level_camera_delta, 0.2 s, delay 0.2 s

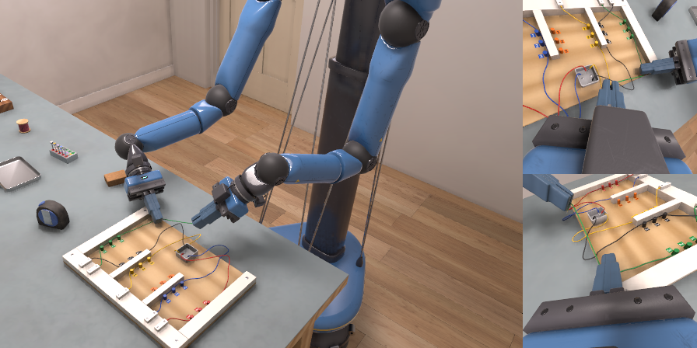R -224 797 902, 45 47 -76, -85 -3 -52, 0. L -107 746 837, -75 64 -14, -31 -17 94, 2. Camera 821, 3 58 81, 100 -6 0

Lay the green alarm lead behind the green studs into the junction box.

R500503501501500500500 L472511460479491499498
